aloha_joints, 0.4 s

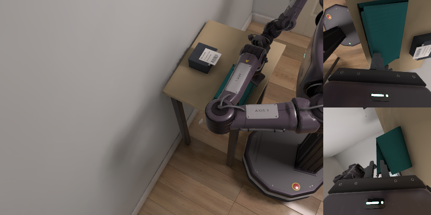R joints 54 76 -124 108 35 44 -20, 338 -163 944, 34 94 -7, -34 6 -94, 18. L joints 89 20 -99 123 -71 -13 75, 320 -34 984, 8 -23 -97, 89 -42 17, 0. Torso joints 803. Base. Camera 271 695 2184, 28 -37 -88, -93 -33 -16
[1.555, 0.348, -1.720, 2.151, -1.237, -0.229, 1.312, 0.00, 0.939, 1.334, -2.158, 1.882, 0.604, 0.760, -0.346, 0.16, 0.803, 0.000, 0.000, 0.000]

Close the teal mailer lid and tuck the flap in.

[1.568, 0.256, -1.801, 2.079, -1.230, -0.200, 1.399, 0.00, 0.868, 1.176, -1.940, 1.508, 0.631, 0.978, -0.306, 0.16, 0.806, 0.000, 0.000, 0.000]
